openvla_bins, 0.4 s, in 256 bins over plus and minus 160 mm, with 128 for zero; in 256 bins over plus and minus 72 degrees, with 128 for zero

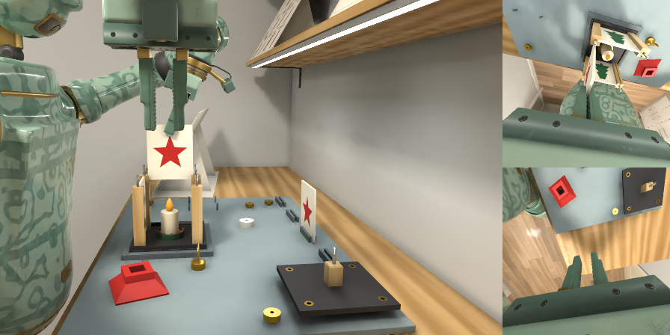R -94 -52 427, -2 98 18, 99 -1 15, 19. L -173 -84 843, -39 92 11, 15 18 -97, 3. Base. Camera 322, 2 -98 -18

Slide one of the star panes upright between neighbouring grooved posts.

128 128 128 128 128 128 44 128 140 129 128 128 128 0 128 128 128
